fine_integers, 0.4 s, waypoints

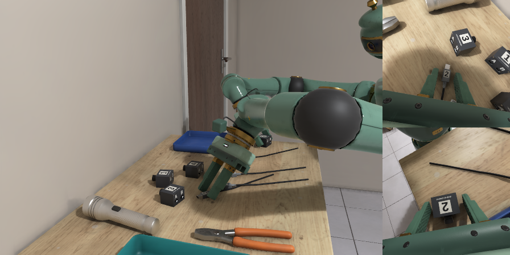R 542 -133 818, -54 19 -82, 31 95 1, 63. L 627 272 816, 44 44 -79, 71 -71 0, 32. Camera 449 946 1153, 29 -92 -26, -95 -30 -3
54217,-13250,81816,-3985,-25071,-1371,6346,62733,27166,81561,-25420,-10565,-8796,3221

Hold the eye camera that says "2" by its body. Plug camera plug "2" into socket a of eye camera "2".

54209,-13164,81707,-3978,-25068,-1367,3449,62788,27255,81409,-25421,-10573,-8779,16
